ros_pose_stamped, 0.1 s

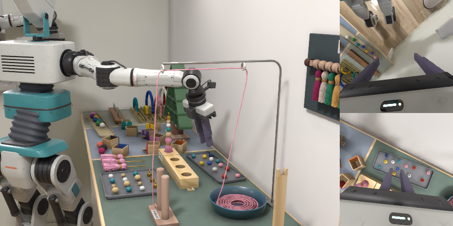R -31 -804 95, 32 -13 -94, -58 -81 -9, 27. L 420 180 289, 0 0 -100, 0 100 0, 128. Base. Camera -1427 -1182 548, 91 34 -23, 35 -94 0
right_pose: {position: {x: -0.0315, y: -0.8041, z: 0.0955}, orientation: {x: 0.935, y: -0.309, z: 0.174, w: 0.012}}
right_gripper: {position: 0.0266}
left_pose: {position: {x: 0.4200, y: 0.1802, z: 0.2893}, orientation: {x: 0.000, y: 1.000, z: 0.000, w: 0.000}}
left_gripper: {position: 0.1280}
base: {forward: 0.0000, left: 0.0000, turn_left: 0.000}

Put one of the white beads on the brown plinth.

right_pose: {position: {x: -0.0508, y: -0.8275, z: 0.0744}, orientation: {x: 0.907, y: -0.378, z: 0.180, w: 0.047}}
left_pose: {position: {x: 0.4201, y: 0.1801, z: 0.2889}, orientation: {x: 0.000, y: 1.000, z: 0.000, w: 0.000}}
base: {forward: -0.0001, left: 0.0000, turn_left: 0.000}
